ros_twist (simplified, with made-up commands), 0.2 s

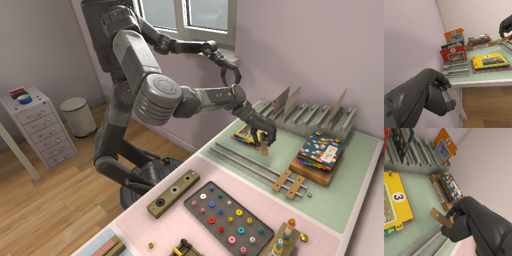R 409 -488 90, 3 -18 -98, 89 -45 11, 10, tips 15 29 124, 15 63 125, 6 43 72, -10 40 64, -22 39 58. L 491 -41 116, -6 -37 -93, -80 58 -18, 31, tips 15 -24 124, 21 -70 125, 4 -69 125, -12 -70 122, -28 -72 109. Base. Camera 1 -998 644, 21 77 -60, 95 -31 -7

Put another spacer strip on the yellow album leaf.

right_twist: {linear: {x: 0.092, y: 0.194, z: 0.000}, angular: {x: -0.01, y: -0.14, z: 1.10}}
right_gripper: {position: 0.007}
right_thumb: {thumb_x: 0.000, thumb_y: 0.000, thumb_z: 0.000}
right_index: {index_x: 0.000, index_y: 0.000, index_z: 0.000}
right_middle: {middle_x: 0.000, middle_y: 0.000, middle_z: 0.000}
right_ring: {ring_x: 0.000, ring_y: 0.000, ring_z: 0.000}
right_little: {little_x: 0.000, little_y: 0.000, little_z: 0.000}
left_twist: {linear: {x: 0.000, y: 0.000, z: 0.000}, angular: {x: 0.00, y: 0.00, z: 0.00}}
left_gripper: {position: 0.031}
left_thumb: {thumb_x: 0.000, thumb_y: 0.000, thumb_z: 0.000}
left_index: {index_x: 0.000, index_y: 0.000, index_z: 0.000}
left_middle: {middle_x: 0.000, middle_y: 0.000, middle_z: 0.000}
left_ring: {ring_x: 0.000, ring_y: 0.000, ring_z: 0.000}
left_little: {little_x: 0.000, little_y: 0.000, little_z: 0.000}
cmd_vel: {linear: {x: 0.000, y: 0.000}, angular: {z: 0.00}}
